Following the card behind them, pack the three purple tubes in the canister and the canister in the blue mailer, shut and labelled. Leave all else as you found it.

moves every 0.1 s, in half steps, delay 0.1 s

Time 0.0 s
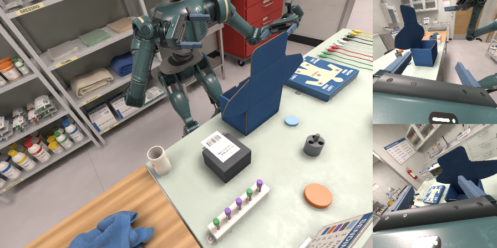C545 R502568424593508465465539415110e412627430 L575605470433508426431530566110e578644562

hold
R487490492
R468476482
R449464471
R436456465
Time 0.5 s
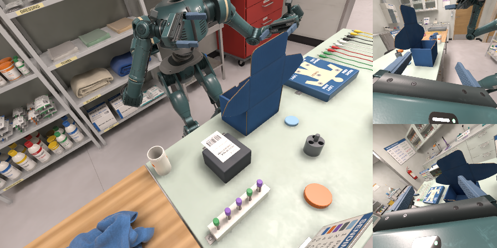C545 R496563420593508465465539415110e407624429 L575605470433508426431530566110e578644562

R438456466
R447462471
R468476482
R485490492
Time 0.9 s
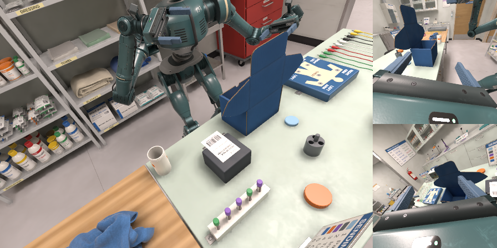C545 R485555414593507465465539415110e401619429 L575605470433508426431530566110e578644562

R498498498
hold
hold
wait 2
B502497502
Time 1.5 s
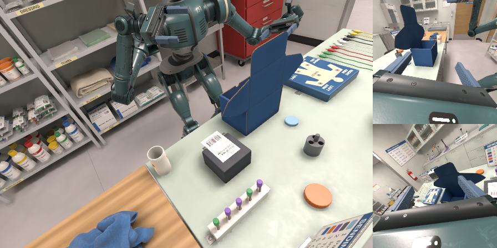C545 R484555414593507465465539415110e401619429 L575605470433508426431530566110e578644562

B504493506
B507488510
B510484513
B512480516
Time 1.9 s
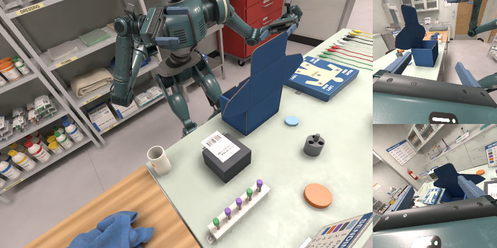C545 R485555411594507467467539414110e401619425 L574605469435508425430530564110e576644561

B514476519
B516472522
B519469524
B521467527
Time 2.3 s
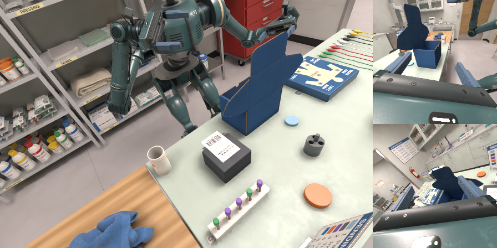C545 R486555401596507472472539412110e401619411 L572605464439508421426530560110e568644557

B521465528
B522464529
B523463530
B523463530
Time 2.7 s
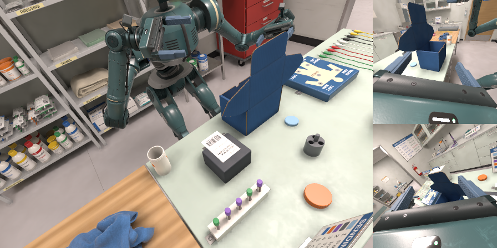C545 R489555387598507481479539410110e403619390 L569605457446508416421530554110e558644550

B522464530
B522464529
B521465528
B520467526
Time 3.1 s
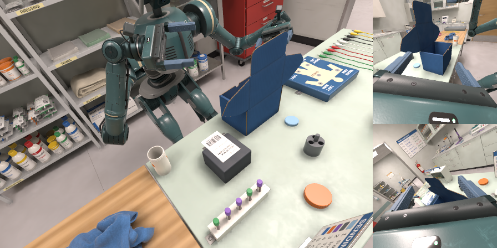C545 R493555373599507490487539409110e408619369 L567605450454508412417530546110e547644541

B518471524
B516474521
B514477518
B511481515
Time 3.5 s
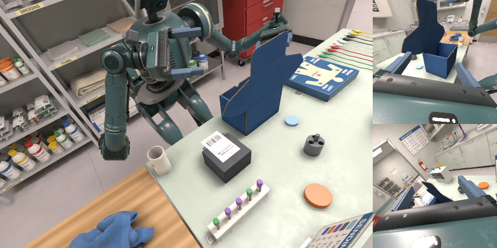C545 R497555362600507496494539408110e413619351 L565605444460508409413530540110e539644533

B509485512
B506490509
B503494505
hold
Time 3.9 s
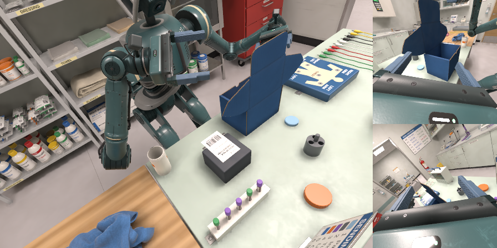C545 R500555357600507500497539408110e416619342 L565605441463508407412530538110e535644529

hold
hold
hold
hold
R503510478491492511460 L514524482507498505462
